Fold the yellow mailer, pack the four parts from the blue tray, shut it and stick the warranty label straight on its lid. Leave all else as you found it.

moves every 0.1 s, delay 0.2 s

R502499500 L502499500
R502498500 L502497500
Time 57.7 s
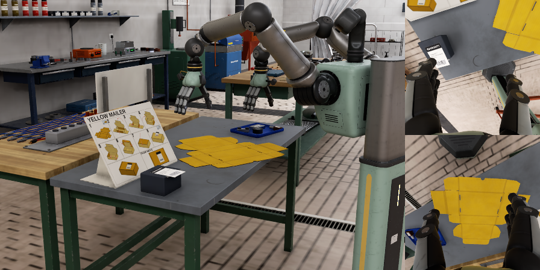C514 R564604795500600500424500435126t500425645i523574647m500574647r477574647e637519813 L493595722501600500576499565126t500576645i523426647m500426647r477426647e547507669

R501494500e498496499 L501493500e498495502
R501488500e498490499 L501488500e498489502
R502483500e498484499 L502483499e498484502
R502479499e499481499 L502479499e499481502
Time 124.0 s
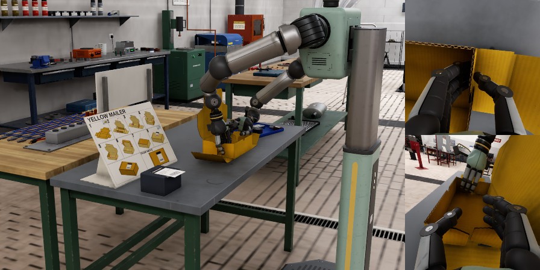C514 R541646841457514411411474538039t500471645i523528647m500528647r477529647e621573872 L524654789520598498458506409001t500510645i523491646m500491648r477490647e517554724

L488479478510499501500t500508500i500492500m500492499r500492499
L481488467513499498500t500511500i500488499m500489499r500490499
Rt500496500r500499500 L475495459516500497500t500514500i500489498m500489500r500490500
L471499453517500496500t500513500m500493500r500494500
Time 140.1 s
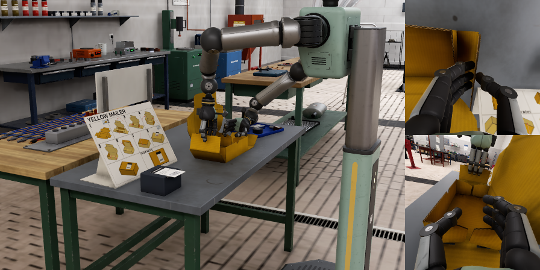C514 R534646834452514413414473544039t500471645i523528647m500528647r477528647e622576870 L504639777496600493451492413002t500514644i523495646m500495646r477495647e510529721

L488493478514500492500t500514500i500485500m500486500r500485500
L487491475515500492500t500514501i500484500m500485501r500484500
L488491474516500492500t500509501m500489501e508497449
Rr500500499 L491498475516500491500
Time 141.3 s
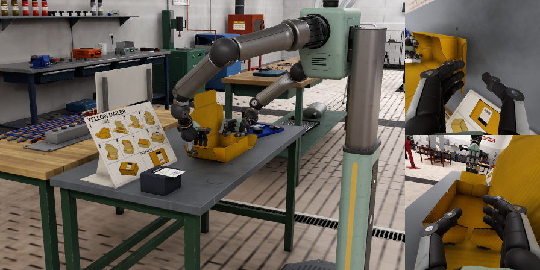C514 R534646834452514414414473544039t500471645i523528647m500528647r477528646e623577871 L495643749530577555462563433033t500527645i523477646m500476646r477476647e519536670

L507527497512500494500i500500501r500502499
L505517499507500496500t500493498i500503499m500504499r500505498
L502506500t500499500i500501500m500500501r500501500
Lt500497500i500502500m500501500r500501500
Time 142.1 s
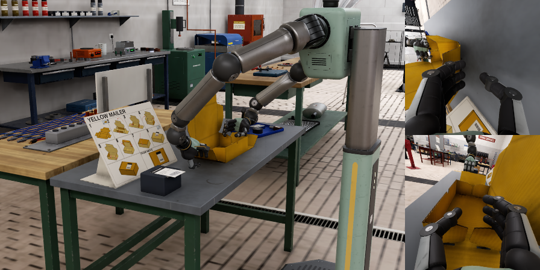C514 R534646834452514413414473544039t500471645i523528647m500528647r477528647e623577871 L497654746538562569470579446028t500523644i523478647m500478647r477479646e522549673

L512486524t500503500i500497500m500497500r500497500
L512484525t500501500i500499500m500499500r500499500
L513484524t500504500i500496500m500495500r500496500
L513483523t500501500i500499500m500498500r500499500e497491500
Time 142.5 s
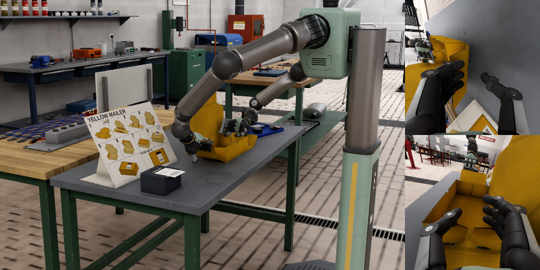C514 R534646834452514413414473544039t500471645i523528647m500528647r477528647e623577871 L502648756538563568469578446033t500526645i523475647m500476647r477475647e521547671

L513485524t500505500i500495500m500495500r500496500
L513488525t500501500i500498500m500499500r500499500
L515492527t500504500i500494500m500496500r500496500
L515495528t500501500i500497500m500499500r500499500
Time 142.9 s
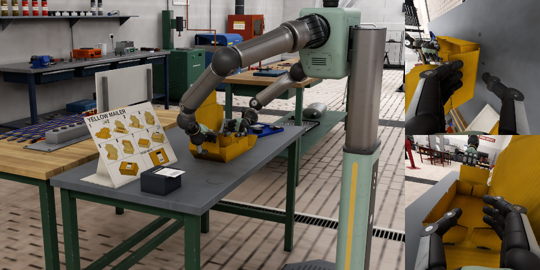C514 R534646834452514413414473544039t500471645i523528647m500528647r477528647e622576870 L508642766538563568469578446039t500529645i523473647m500472647r477473647e521544671

Rr500499499 L515499528t500504500i500493500m500496500r500496500
L515502527499500500500t500501500i500496500m500499500r500499500
L514507524t500504500i500492500m500496500r500496500
L512511520498500501500
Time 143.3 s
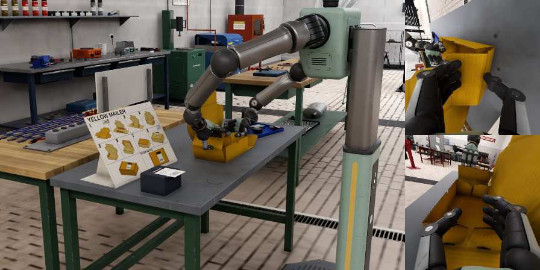C514 R534646834452514413414473544039t500471645i523528647m500528647r477527646e622576870 L514641777538563568469578445044t500531645i523469647m500470647r477470647e519546676

Rr500501500 L509516515496500502500t500504500i500499500r500497500
L506516511494500504500t500501500i500503500m500501500r500500499
Rr500501501 L505514508489500506500i500504500
L504509506485500508500t500495499i500502499r500503499
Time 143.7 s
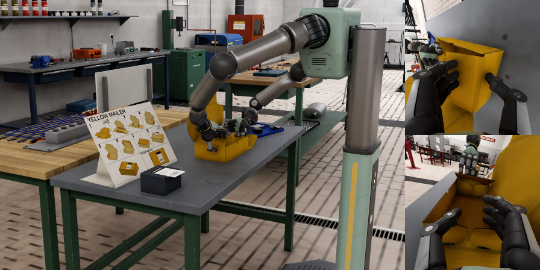C514 R534646834452514413414473544039t500471645i523528647m500528647r477527646e622576870 L517646783536566565467575442050t500534645i523465647m500466647r477466647e519549680

Rt500496500 L503506505485500508500t500494499i500501500m500504500r500503500e491490520
L503506505487500508500t500494499i500501500m500503499r500503500
L503506505488500508500i500502500m500503499r500503500
L503505505489500507500t500496500m500503500r500503500
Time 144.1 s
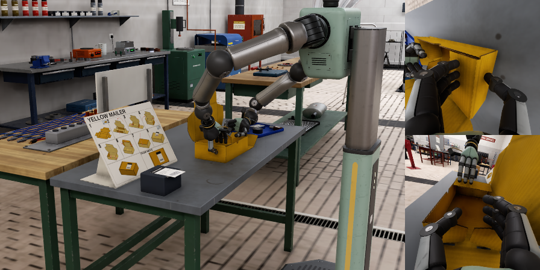C514 R534646834452514413414473544039t500471645i523528647m500528647r477528647e622576870 L518650785527583549459556428043t500530644i523467646m500469646r477469646e515547689

L503504504493500504500
Rt500496501
L502502503
hold
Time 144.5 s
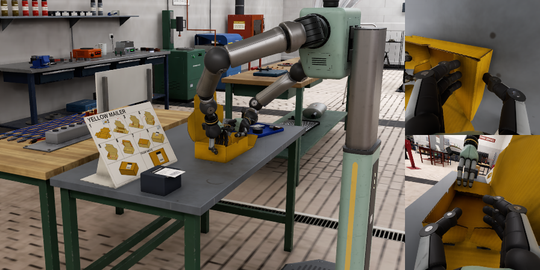C514 R534646834452514413414474544039t500471645i523528647m500528647r477528647e622576870 L518652785520589540456545422038t500528644i523469646m500472646r477472646e514545694

hold
L503504504497500503500
Rr500499500 L503507505493500507500
L503508505491500509500
L503509505491499508500
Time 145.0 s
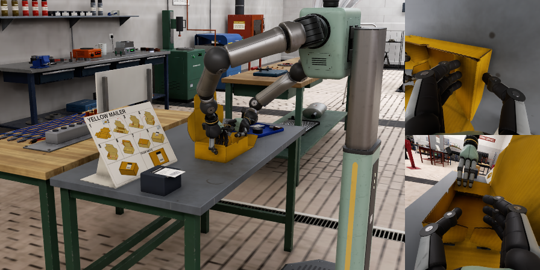C514 R534646834452514413414474544039t500470645i523528647m500528647r477528647e622576870 L518652785518591538455542422037t500527644i523469646m500472646r477472646e514545695

L503509504493499507500
L503508503495500506500
L502508502496500505500t500498500
L502507501496499504500t500495500i500503500m500503500r500503500
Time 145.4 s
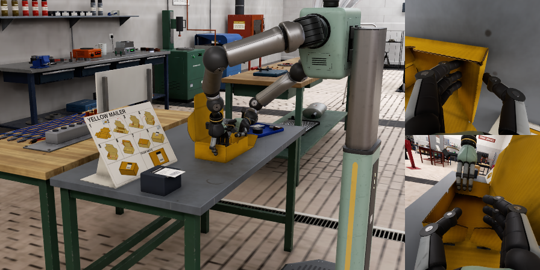C514 R534646834452514413414474544040t500470645i523528647m500528647r477528647e622576870 L519655786505596526451525417038t500527644i523469646m500472646r477472646e513545704

L502507500496499504500t500494500i500504500
Rt500497500 L502507500496500504500t500493499i500504500m500504500r500504500
L501507500496500504500t500493499i500504500m500504500r500504500e500500513
L501507500497499503500t500492498i500505499m500505499r500505499
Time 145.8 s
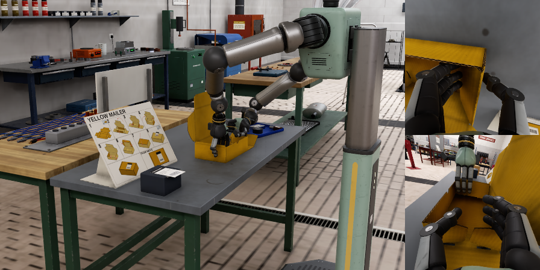C514 R534646834452514413414474544040t500470645i523528647m500528647r477528647e622576870 L518657785498598521450517415034t500525644i523471646m500474646r477474646e513546707

Rr500499499 L501506500498499503500t500492498i500505499m500505499r500505499
L502506500499500503500t500492498i500505499m500505499r500505499
L502507500499500503500t500492499m500505500
L501507499499499503500t500492498i500504499m500505499r500504499
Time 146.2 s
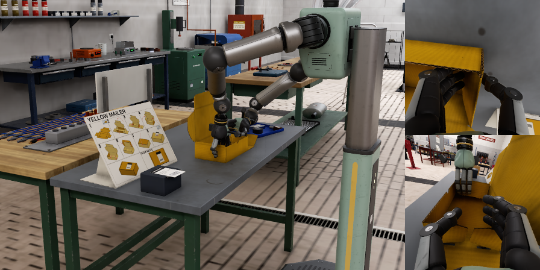C514 R534646834452514413414474544039t500471645i523528647m500528647r477528647e622577870 L518658785492598516450510414025t500521642i523476646m500478645r477478645e513546711

L501508499499500502500t500491498i500504499m500505499r500505499
Rr500500501 L501508499499500501500t500491498i500505499m500507499r500506499
L501508499499499501500i500506499
L501509499t500492499i500506499m500507499r500507498
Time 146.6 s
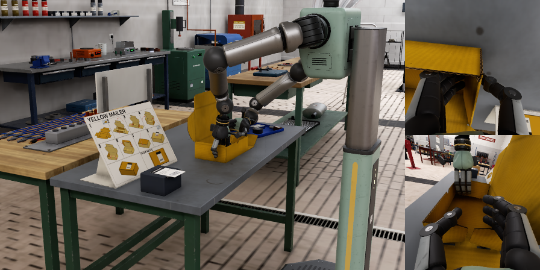C514 R534646834452514413414474544039t500471645i523528647m500528647r477527646e622577870 L518659784487598515450507414021t500517641i523478645m500479645r477480645e513546712

Rt500496501 L501511500500500500500t500491499i500506499m500507499r500507498
L501512500500500500500t500491498i500505499m500507498r500508497
Lt500488497i500505500m500506499r500506499
Lt500488496m500506499r500506499
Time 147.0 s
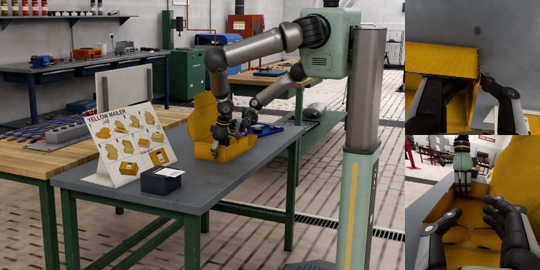C514 R534646834452514413414474544039t500471645i523528647m500528647r477528647e622577870 L517660783485598514450505414013t500514641i523482644m500483644r477483645e513547713

L503508502t500488496i500504499
Lm500505499
Lt500488496i500503499m500505499r500505498
Li500503499r500506498
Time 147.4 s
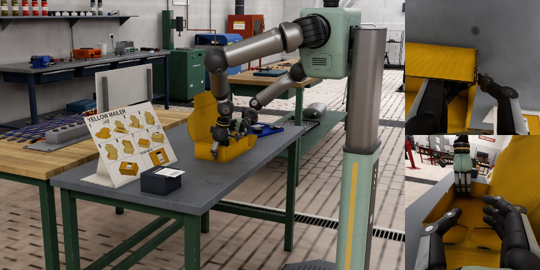C514 R534646834452514413414474544039t500470645i523528647m500528647r477528647e622577870 L517661783485598514450504413007t500511640i523486644m500487644r477486644e513548713

Lt500487495i500504499m500506499
Rr500499499 Lr500506498
Lt500486494i500504499m500506498r500506498
Li500504499m500506498r500507498
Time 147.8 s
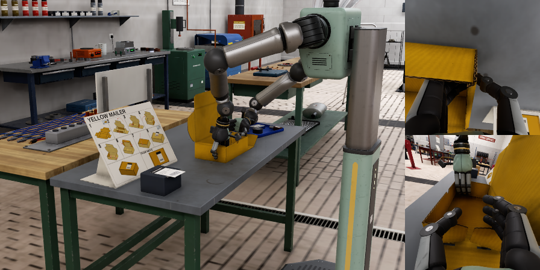C514 R534646834452514413414474544040t500470645i523528647m500528647r477528647e622577870 L517661783485598514450504413005t500510640i523487644m500487644r477487644e513548712

Rr500499500 Lt500485494
Li500504499m500507498
Rt500497500 Lt500484493i500505498r500507497
Lt500489495i500504499m500505498r500505498
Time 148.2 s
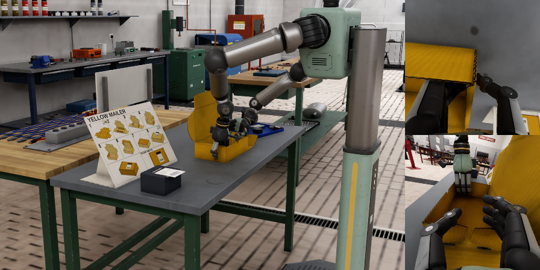C514 R534646834452514413414474544039t500470645i523528647m500528647r477528646e622577870 L517661783485598514450504413004t500509639i523488644m500488644r477488644e513548712

Lt500497499i500501500m500502500r500502500
Lt500501500i500499500m500499500r500499500
hold
Rr500499501 Lt500500501i500498500m500498500r500498500
Lt500499500i500498500
Lt500499500i500498500m500498500r500498500
Lt500499500
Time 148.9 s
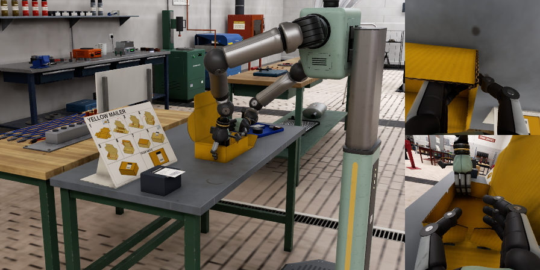C514 R534646834452514413414474544039t500470645i523528647m500528647r477528647e622577870 L517662783485598514450505413009t500513640i523486644m500486644r477486644e513548713

Lt500510505i500496503m500494503r500497502
Li500494503r500500502
Rr500499499
Lr500503501
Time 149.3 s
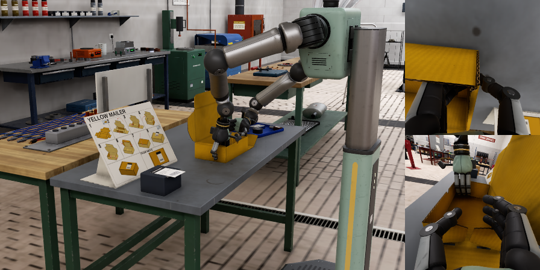C514 R534646834452514413414474544039t500470645i523528647m500528647r477528647e623577871 L517662784485598514450505413017t500517642i523483645m500482646r477483645e514548713

Lr500504500
Lr500502500
Rr500501500 Lt500488496i500503500m500508498r500506498
Lt500475489i500509497m500514495r500512495
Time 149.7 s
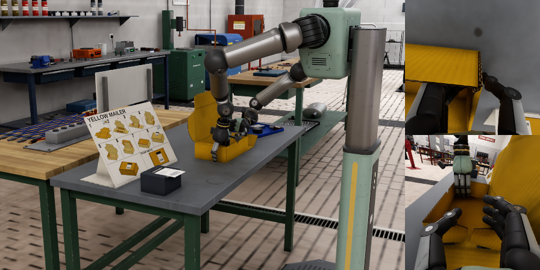C514 R534646834452514413414474544039t500470645i523528647m500528647r477527646e623577871 L518662784486598514450505413025t500522645i523484645m500480647r477485647e514548713

Lt500469483i500514495m500518493r500517492
Lt500475486
Lt500476487i500511497m500511496r500515493
Rr500501500 Lr500515494
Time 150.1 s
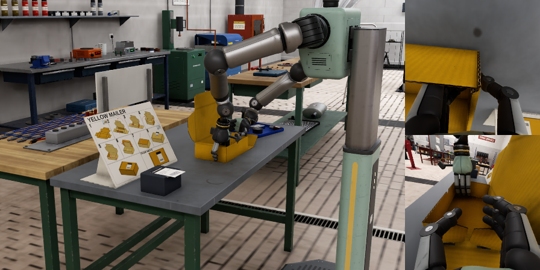C514 R534646834452514413414474544039t500470645i523528647m500528647r477527646e623577871 L517663783486598514450505413005t500512641i523490642m500490644r477490645e514549713

hold
Rr500501501 Lm500510496
hold
Rr500501501
Rr500501500
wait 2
Lt500483492i500506499m500507497r500510496
Lt500495498i500502500m500502499r500503499
Lt500501500i500499500m500499500r500499500
hold
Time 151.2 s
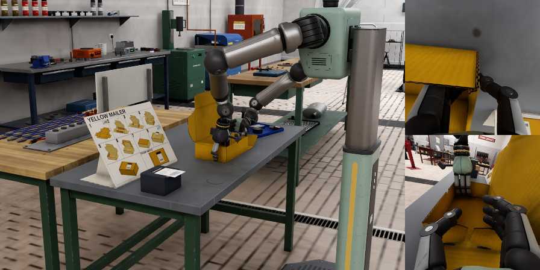C514 R534646834452514413414474544039t500470645i523528647m500528647r477528647e623577871 L517663783486598514450505413004t500513642i523491643m500491644r477491645e514549713

Li500498500m500499500r500499500
Lt500500499m500499500
hold
Lt500499499i500499500r500500499
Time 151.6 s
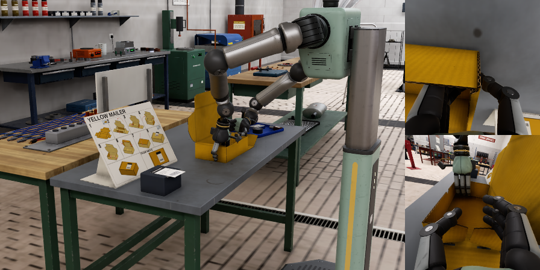C514 R534646834452514413414474544039t500470645i523528647m500528647r477528647e623577871 L518663783486598514450505413008t500515642i523490643m500489644r477489646e514549713

Lt500506503i500492504m500497502r500498501
Lm500500502
Lm500501502r500498501
Lm500503501
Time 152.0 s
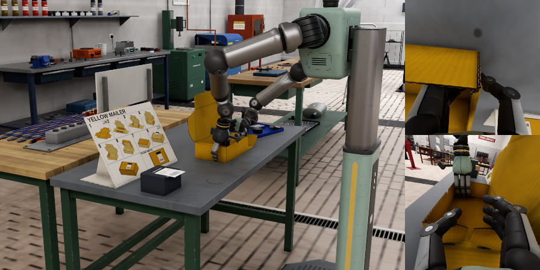C514 R534646834452514413414474544039t500470645i523528647m500528647r477528647e623577871 L518662784486598514450505413013t500518643i523489643m500487645r477488646e514549713

Lm500505500
Lt500493498i500498502m500504499r500504499
Lt500480492i500505499m500510495r500511496
Lt500470485i500510497m500515492r500516493
Lt500472485i500512496m500516492r500515493
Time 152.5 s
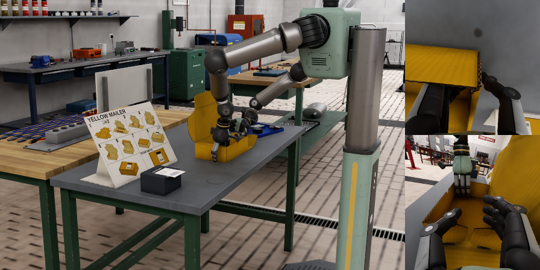C514 R534646834452514413414474544039t500470645i523528647m500528647r477528647e623577871 L518662784486598514450505413014t500521645i523488644m500489647r477487646e514548713

Lt500473485i500512496m500515493r500514494
Rr500500499 Li500510497m500516493r500515494
hold
Lr500515493
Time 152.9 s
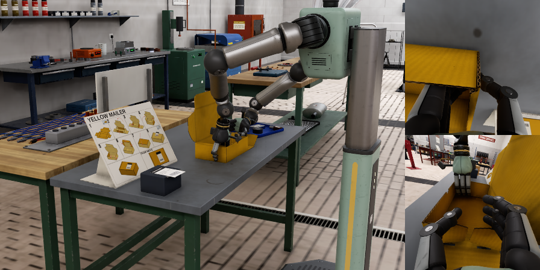C514 R534646834452514413414474544039t500470645i523528647m500528647r477528647e623577871 L518663783486598514450505413003t500513643i523492643m500493645r477492645e514549713

hold
hold
Rr500501501
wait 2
Rr500501501
R505505500t500495501i500502500m500502500r500503501
R507494500t500491501i500506500m500506500r500508500
R508482500499500499500t500494501i500502500m500502500r500504500
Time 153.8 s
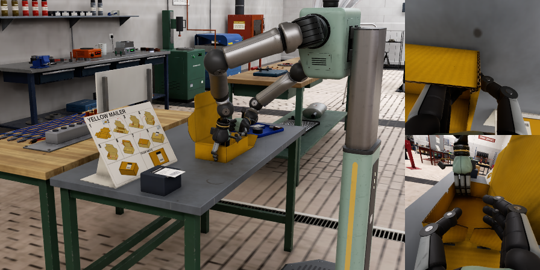C514 R535646834452514414414474544040t500470645i523528647m500528647r477528647e623576871 L518663783486598514450505413003t500514643i523493643m500493646r477493645e514549713

R506476499502499501500t500494500i500504500m500504500r500506499
R503480497506498502500t500500499i500502500m500502500r500501500
R500485495511497504500t500497499i500505500m500505500r500503500
R497488494515497505500t500500499i500503500m500503500r500501500
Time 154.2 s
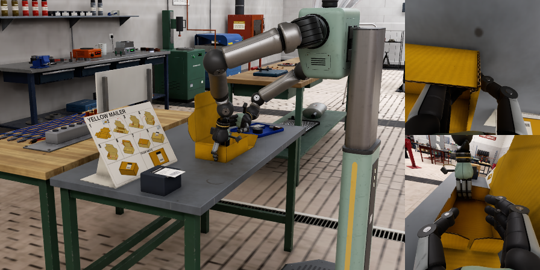C514 R537640834453517414414473542050t500464646i523532647m500532647r477534647e630575876 L518663784486598514450505413003t500514643i523493643m500493646r477493645e514548713

R496489494517496506500t500496500i500505500m500505500r500504500
R496491494517496506500t500499500i500502500m500502500r500501500
R495493494517496505500t500496500i500505500m500505500r500504500
R495493493517496505500t500498500i500502500m500502500r500501500
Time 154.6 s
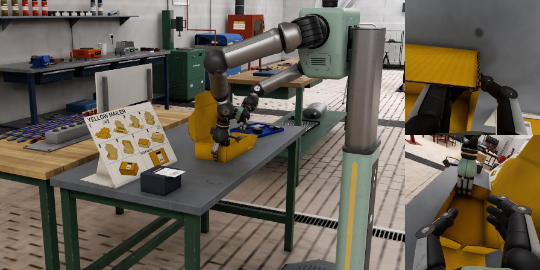C514 R535635831455534417415456528057t500462645i523536647m500536647r477537647e635568882 L518663784486598514450505413003t500514643i523493643m500493646r477493645e514548713

R496493493517496505500t500495500i500505500m500505500r500505500
R496494493517496506500t500498500i500501500m500501500r500502500
R495494493517496506500t500496500i500504500m500504500r500504500e493487506
R495493493517496505500t500498500i500501500m500502500r500501500
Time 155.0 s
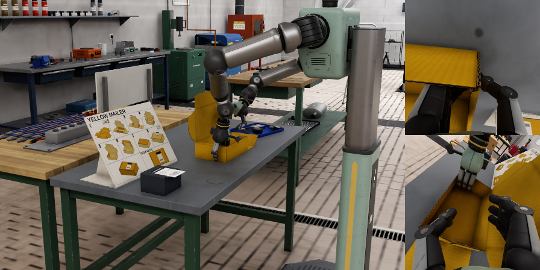C514 R533633829457549425417446513063t500459645i523540647m500540647r477540647e635564884 L518663784486598514450505413003t500514643i523493643m500493646r477493645e514548713

R495493493517496505500t500496500i500504500m500504500r500503500
R495494492517496506500t500498500i500502500m500501500r500502500
R494494492517496506500t500497500i500503500m500503500r500503500
R495495491517496505500m500502500
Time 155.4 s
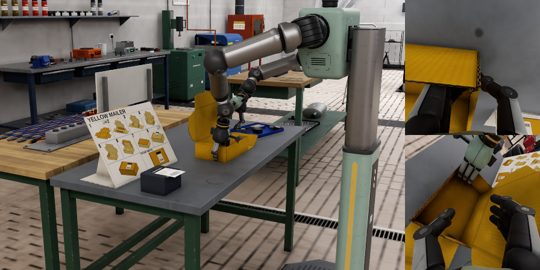C514 R530631827456564437422438493069t500456645i523542647m500543647r477542647e633559887 L518663784486598514450505413003t500514643i523493643m500493646r477493645e514548713

R494495491518496505500t500497500i500503500m500503500r500503500
R494496492517496505500t500498500i500502500r500502500
R493497491517496506500t500497500i500502500m500502500r500502500
R493498490517496506500i500502500r500502500
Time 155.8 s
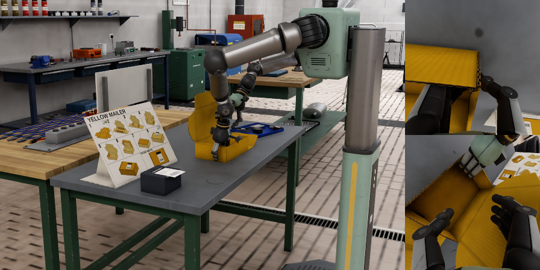C514 R527629824454574452428437471073t500454645i523545647m500545647r477545647e629556887 L518663784486598514450505413003t500514643i523493643m500493646r477493645e514548713

R492498490517496505500i500502500m500502500r500502500
R491500490516495504500t500498500
R489501489513491499500
R487503489509488494500t500499500
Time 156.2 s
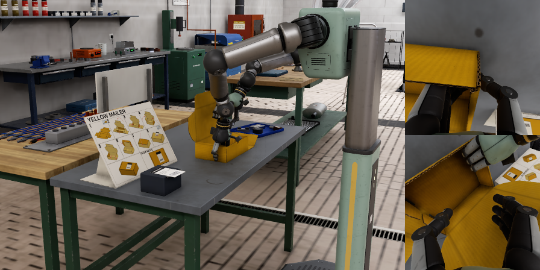C514 R523629820450581470437442449077t500452645i523547647m500547647r477547647e620555884 L518663784486598514450505413003t500514643i523493643m500493646r477493645e514549713

R483505487507486491500
R481510486507486490500
R479511485508486490500
R479512484507486491500e451487459
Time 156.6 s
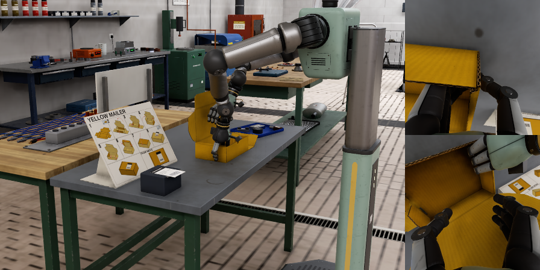C514 R517631815463589472442454433078t500451645i523547647m500547647r477547647e607553878 L518663784486598514450505413003t500514643i523493643m500493646r477493645e514549713

R480513483507487491500
R482514482506489493500
R485516480503494496500
R489517482501498499500
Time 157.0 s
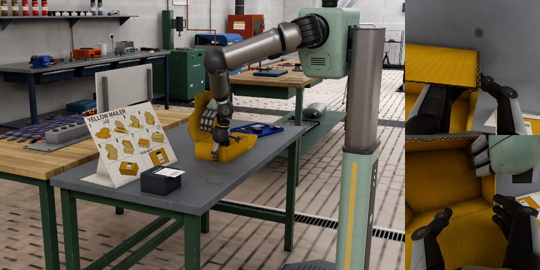C514 R508637809481595476452470418078t500451645i523547647m500547647r477547647e587548861 L518663784486598514450505413003t500514643i523493643m500493646r477493645e514548713

R495510490
R500503497
Lt500475486i500510496m500515493r500516492
R502499501
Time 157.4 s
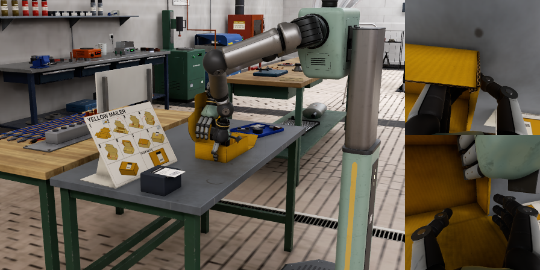C514 R504643802484596477454472415078t500451645i523547647m500547647r477547647e579549848 L518663784486598514450506413003t500514643i523493643m500493646r477493645e514548713

hold
hold
R502499501
R502498502
hold
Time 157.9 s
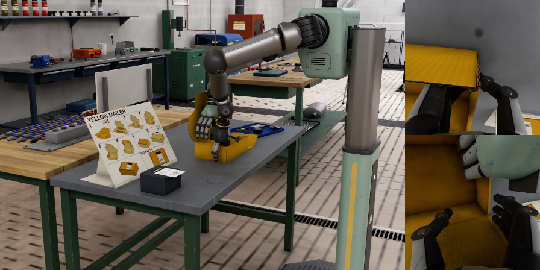C514 R504643803484596477454472416078t500451645i523547647m500547647r477547647e580549848 L518663784486598514450506413003t500514643i523493643m500493646r477493645e514548713

hold
R502501500
R503508502
R505516504500501500500
